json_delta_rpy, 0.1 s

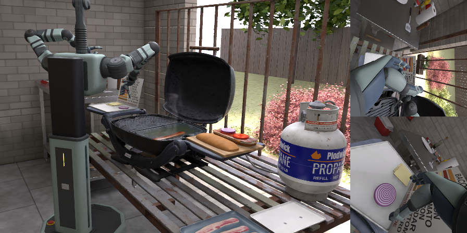R 522 -45 353, 1 1 -100, 53 85 2, 81, tips 13 -16 100, 18 95 101, 3 96 102, -11 96 99. L 466 116 659, 68 -73 1, -48 -43 77, 39, tips 12 -4 104, 13 -74 105, 6 -37 62, -8 -34 55. Base. Camera -1609 -1065 772, 93 28 -24, 29 -96 2

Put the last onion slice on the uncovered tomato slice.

{"right": {"position": {"x": -1.1, "y": 1.1, "z": -4.8}, "rotation": {"roll": 0.0, "pitch": 0.0, "yaw": -0.2}, "thumb": {"thumb_x": 0.0, "thumb_y": 1.7, "thumb_z": 1.0}, "index": {"index_x": 0.0, "index_y": -2.0, "index_z": 1.0}, "middle": {"middle_x": 0.0, "middle_y": -2.0, "middle_z": 1.0}, "ring": {"ring_x": 0.0, "ring_y": -1.6, "ring_z": 1.0}}}
